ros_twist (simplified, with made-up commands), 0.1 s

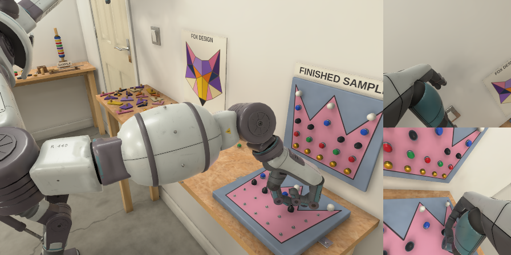R 670 -814 879, -1 0 -100, 77 -63 -1, 0, tips 24 49 134, 28 66 136, 9 54 93. L 561 94 1345, 36 3 -93, -93 1 -36, 119, tips 22 14 152, 30 -130 154, 6 -130 154. Base. Camera 249 -1147 1346, 39 80 -46, 89 -45 -3

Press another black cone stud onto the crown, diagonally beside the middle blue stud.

right_twist: {linear: {x: 0.000, y: 0.000, z: -0.045}, angular: {x: 0.00, y: 0.00, z: 0.00}}
right_gripper: {position: 0.000}
right_thumb: {thumb_x: 0.004, thumb_y: 0.009, thumb_z: -0.004}
right_index: {index_x: 0.000, index_y: 0.000, index_z: 0.000}
right_middle: {middle_x: 0.000, middle_y: 0.000, middle_z: -0.021}
left_twist: {linear: {x: 0.000, y: 0.000, z: 0.000}, angular: {x: 0.00, y: 0.00, z: 0.00}}
left_gripper: {position: 0.119}
left_thumb: {thumb_x: 0.000, thumb_y: 0.000, thumb_z: 0.000}
left_index: {index_x: 0.000, index_y: 0.000, index_z: 0.000}
left_middle: {middle_x: 0.000, middle_y: 0.000, middle_z: 0.000}
cmd_vel: {linear: {x: 0.000, y: 0.000}, angular: {z: 0.00}}
